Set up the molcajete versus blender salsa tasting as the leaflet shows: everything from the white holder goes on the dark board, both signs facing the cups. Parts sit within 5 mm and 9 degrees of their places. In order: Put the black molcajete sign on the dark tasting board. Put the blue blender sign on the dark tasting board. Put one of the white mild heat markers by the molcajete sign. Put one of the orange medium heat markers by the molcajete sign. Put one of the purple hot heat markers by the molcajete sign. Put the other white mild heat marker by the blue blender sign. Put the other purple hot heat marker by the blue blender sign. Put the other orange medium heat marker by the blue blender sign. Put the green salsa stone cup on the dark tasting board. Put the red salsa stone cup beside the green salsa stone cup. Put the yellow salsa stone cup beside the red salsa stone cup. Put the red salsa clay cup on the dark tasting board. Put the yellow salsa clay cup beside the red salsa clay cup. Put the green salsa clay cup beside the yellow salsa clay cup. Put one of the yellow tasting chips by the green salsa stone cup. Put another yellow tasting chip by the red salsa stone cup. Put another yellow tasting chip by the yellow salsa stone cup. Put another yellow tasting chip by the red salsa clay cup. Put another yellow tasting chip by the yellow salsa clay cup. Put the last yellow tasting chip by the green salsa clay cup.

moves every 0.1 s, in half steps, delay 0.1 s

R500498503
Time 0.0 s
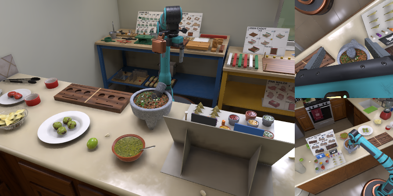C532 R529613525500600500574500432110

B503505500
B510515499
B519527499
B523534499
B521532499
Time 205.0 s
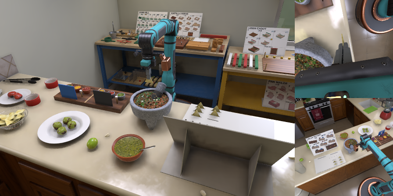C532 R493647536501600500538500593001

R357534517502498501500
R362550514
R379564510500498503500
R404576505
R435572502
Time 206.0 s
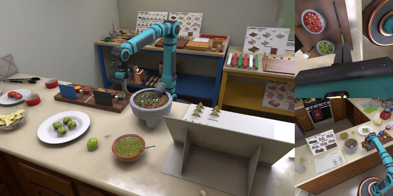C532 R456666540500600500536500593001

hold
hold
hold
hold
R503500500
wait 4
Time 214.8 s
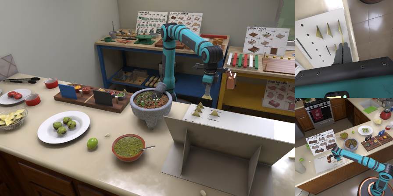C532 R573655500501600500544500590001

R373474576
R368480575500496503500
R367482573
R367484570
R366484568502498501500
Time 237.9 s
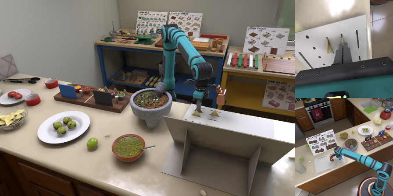C532 R564675491500600500544500590001

R496458507
R490432515
R474414530
R449412554
R425422576
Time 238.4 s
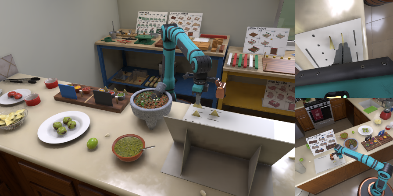C532 R561664493500600500544500590001

R408436593500498500500
R399448598
R395460599
R389468597
R386474594499498502500
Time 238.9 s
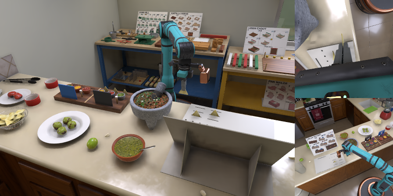C532 R542653511501600500543500590001

R381480593
R380484592
R378486588502498501500
R373488584
R372490580502498501500
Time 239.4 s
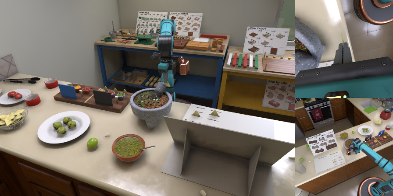C532 R518649529501600499542500591001

R370492576500498503500
R368496572500498503500
R365498566
R362500564502498501500
R360500560
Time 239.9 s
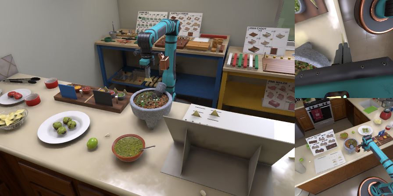C532 R491648544501600499541500591001

R358502556502496504500
R357504551
R356504549
R355504545502498501500
R353504540502498501500
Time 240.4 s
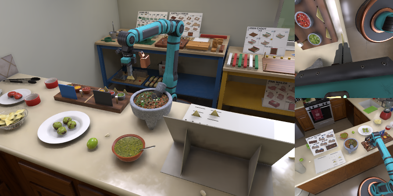C532 R463649554501600499539500592001

R352502535
R351502531
R352504526500498503500
R350510522
R350516519
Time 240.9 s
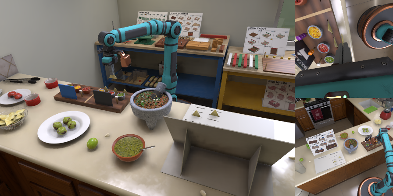C532 R433649561501600499538500593001

R351526515502498501500
R353536512
R367550508502498501500
R392564503
R425568502
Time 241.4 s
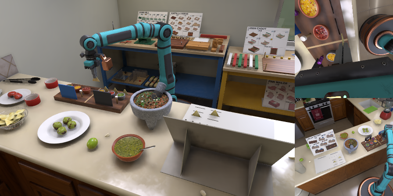C532 R404656563501600500536500593001

R460560500
R483544501
R497526500
hold
hold
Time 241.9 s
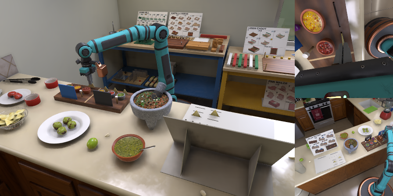C532 R397666563501600500536500593001

hold
hold
hold
hold
R504498498
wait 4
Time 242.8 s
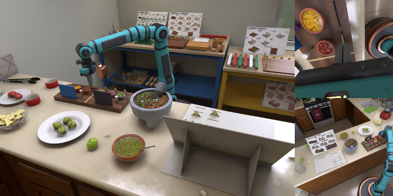C532 R397667563500600500536500593001

R502500501
R500502500
R500504500
R502506501
R502508501
R502510501
R502510501
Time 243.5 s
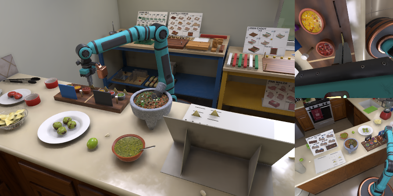C532 R396668563500600500536500593001

R503512500
R503512500
R503512500
hold
hold
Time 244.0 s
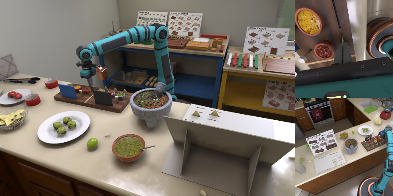C532 R396671563500600500536500593001

hold
hold
R502498501500500500517
hold
hold
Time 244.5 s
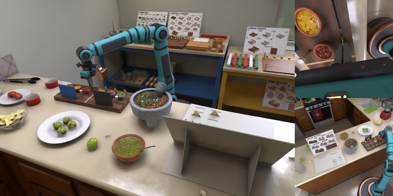C532 R396672563500600500536500593009

hold
R503492500
R503480500
R507458501
R513432500
R533416499
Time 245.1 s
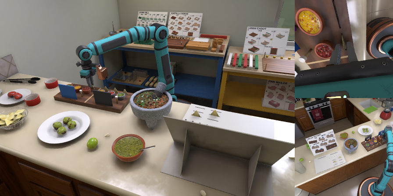C532 R396669563501600500536500593018

R565414498
R597422493
R626440491
R638460489500502500500
R642476484
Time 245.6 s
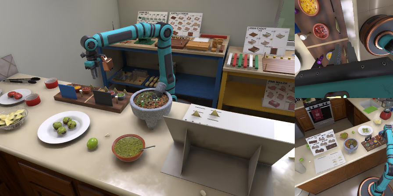C532 R410654562500600500536500593018

R645484481500502500500
R644490478
R646494477
R645496474498502499500
R645494471
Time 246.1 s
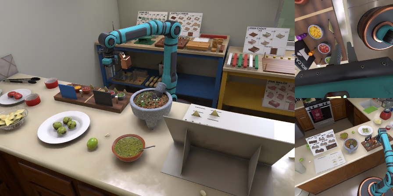C532 R439651558499600500537500593018

R643494467
R643494464498502499500
R641492460
R640492459500502497500
R640492456500502497500
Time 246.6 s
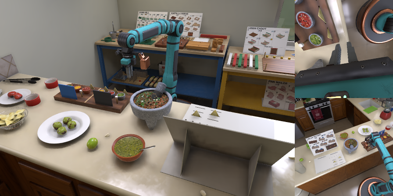C532 R468650551499600500539500592018

R638494452
R638496449498502499500
R637498446
R636500442498502499500
R634502438
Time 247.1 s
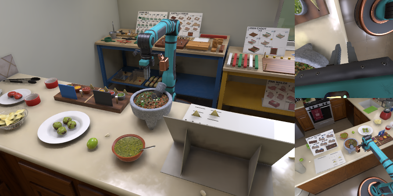C532 R496649541499600500540500592018

R634502435500502497500
R632504431
R630504430500502497500
R627504427
R627504424498502499500
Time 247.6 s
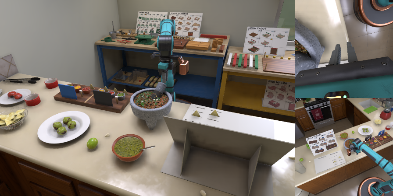C532 R522650528499600501541500591018

R626502423
R624504419498502499500
R621504416
R619508412
R618512411500502497500
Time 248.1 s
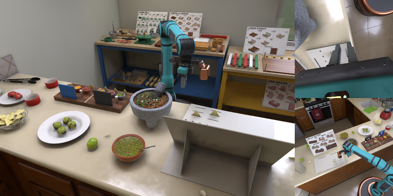C532 R547650512499600500542500591018

R615516408
R612522409498502499500
R609528406498502499500
R602542411
R591558417
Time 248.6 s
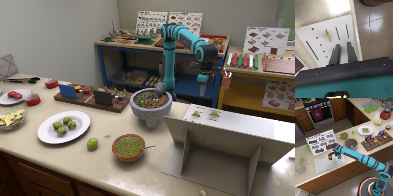C532 R570654494499600500544500590018

R573576433
R546586458
R522584480
R507568495
R503546500
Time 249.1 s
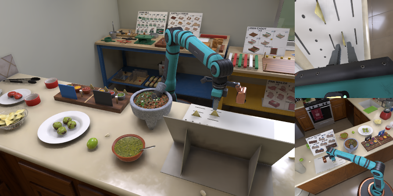C532 R584669481500600500544500590018

R502524501
hold
hold
hold
hold
hold
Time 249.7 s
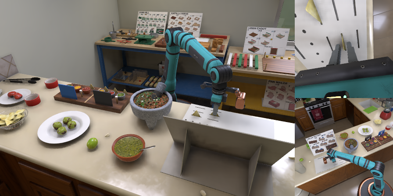C532 R584675481500600500544500590018

hold
R496496505
hold
hold
R500498503
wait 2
R500496503500500500482
hold
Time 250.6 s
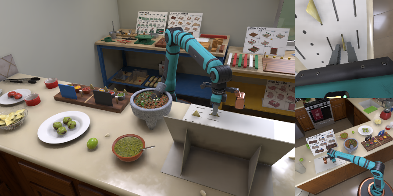C532 R584675481500600500544500590018

hold
hold
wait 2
R500492503
R500478503
R496458507
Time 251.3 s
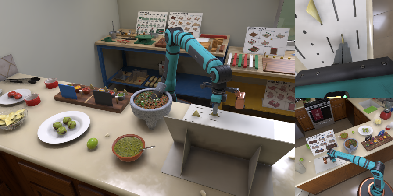C532 R584675481500600500544500590001

R491432513
R474416528
R449412548
R425422570
R406438586
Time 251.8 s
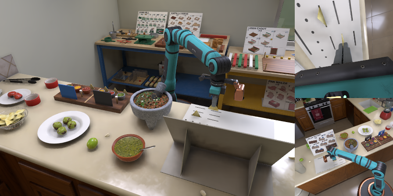C532 R581663484500600500544500590001

R397454591
R391466594500498500500
R388476591
R385480592
R382484589
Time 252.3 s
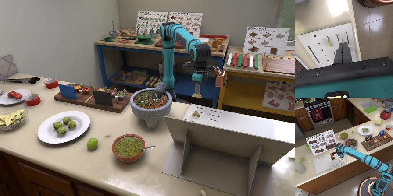C532 R560653501501600500543500590001

R381486588500498503500
R381486585
R379486584
R378486582
R375486580502498501500
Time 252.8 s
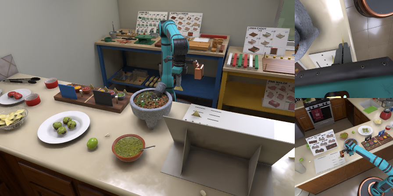C532 R536651519500600500542500591001

R374486577
R373486573
R371486572500498503500
R371488569
R368492566
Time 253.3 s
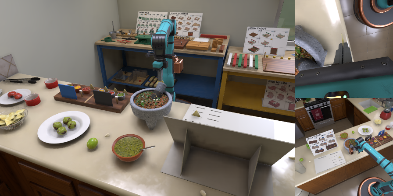C532 R510648534501600500541500591001

R368494563502498501500
R364496561
R364496558
R363498557500498503500
R361498553
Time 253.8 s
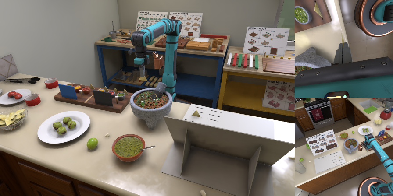C532 R483647546501600500540500592001

R361500550500498503500
R361500547
R359500546
R357498544500498503500
R356498540
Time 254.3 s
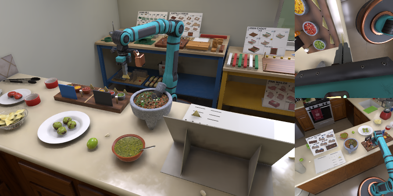C532 R455647556501600499539500592001

R355498537
R355500535502498501500
R355500532
R355500529
R353502528
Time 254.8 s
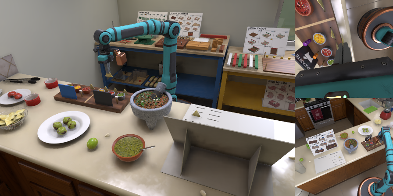C532 R426647564501600499537500593001

R353506525
R353514522502498501500
R357524517
R364542515
R385560512
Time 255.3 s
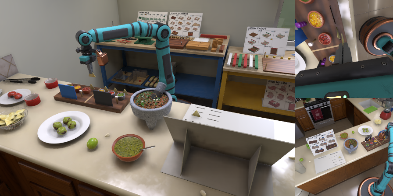C532 R397649568501600499537500593001

R415576507
R449578504500500503500
R476566501
R492546501
R500524500
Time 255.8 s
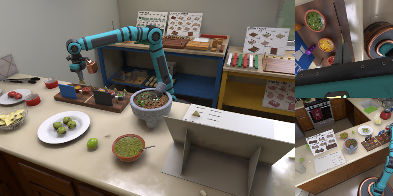C532 R380663570501600500536500593001

hold
hold
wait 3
R504496498
R505496497
hold
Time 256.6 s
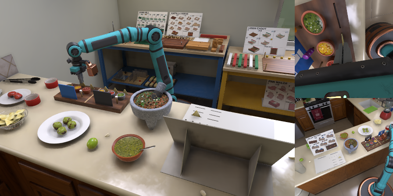C532 R379667570500600500536500593001

hold
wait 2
R504500501
R504502501
R504506501
R503506500
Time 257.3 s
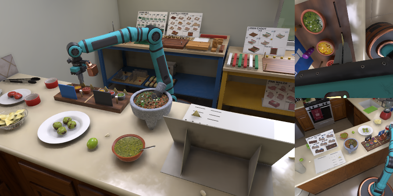C532 R380667569500600500536500593001

R503508500
R503510500
R503510500
R503510500
R503510500
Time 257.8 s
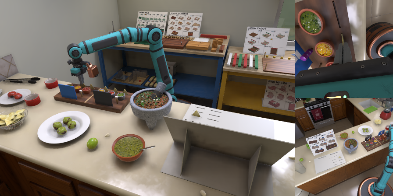C532 R380669569500600500536500593001

R503512500
hold
hold
hold
hold
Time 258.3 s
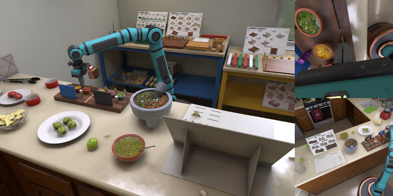C532 R380671569500600500536500593001

R503498500500500500517
hold
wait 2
R503492503
R503480503
R506460500
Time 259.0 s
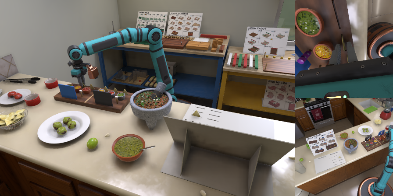C532 R380671569500600500536500593018

R511434496
R526416488
R556408474
R585414459
R609428449
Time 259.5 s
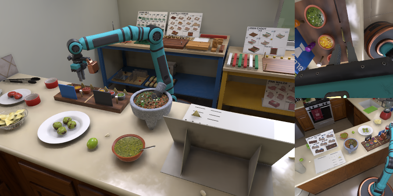C532 R383659568500600500536500593018

R620440442
R627452440500502500500
R630460437
R632468437
R632472437500502500500
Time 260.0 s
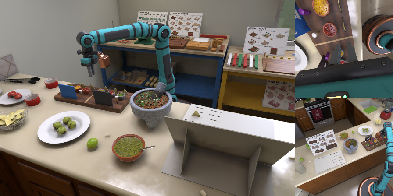C532 R406647556500600500537500593018

R632476437
R632478437498502499500
R632478437498502499500
R632478437
R632478437498502499500
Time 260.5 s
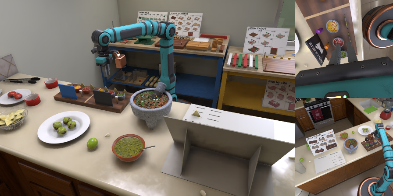C532 R433642543499600500538500592018

R634476438
R632476437498502499500
R632474437
R632474437500502497500
R632474437500502497500
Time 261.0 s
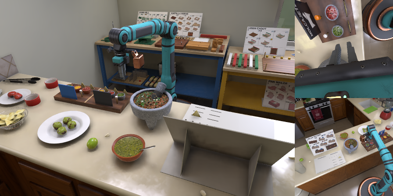C532 R460638530499600500540500592018

R632474437
R632474437498502499500
R631474438498502499500
R631476438
R632478437498502499500
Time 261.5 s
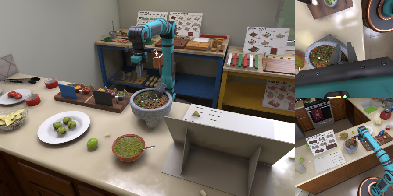C532 R487633517499600500541500591018

R634482435
R634488435500502497500
R632496437500502497500
R631506438
R630520437498502499500
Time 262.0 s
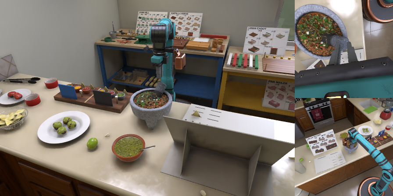C532 R513629504499600500542500591018

R627538440498502499500
R623554442
R615570445
R606584449498502499500
R598596452
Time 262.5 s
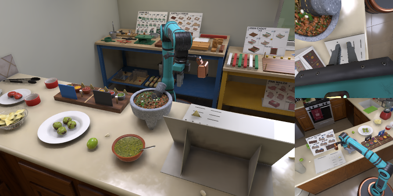C532 R539637491499600500543500590018

R590606459
R581616464
R566620469
R542614481
R522600490
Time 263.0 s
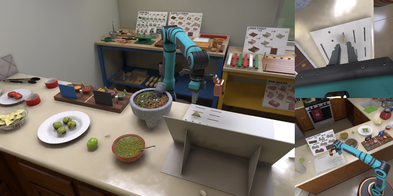C532 R557659483499600500544500590018

R508576499
R502552501
R500528503
hold
hold
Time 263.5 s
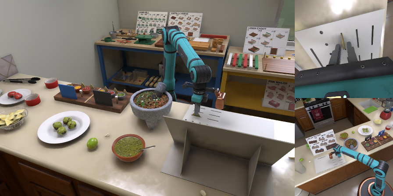C532 R560675481500600500544500590018

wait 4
R499496504
R498496506
hold
hold
hold
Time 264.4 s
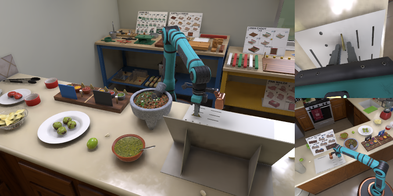C532 R559675481500600500544500590018

R499498502500502500482
hold
hold
hold
hold
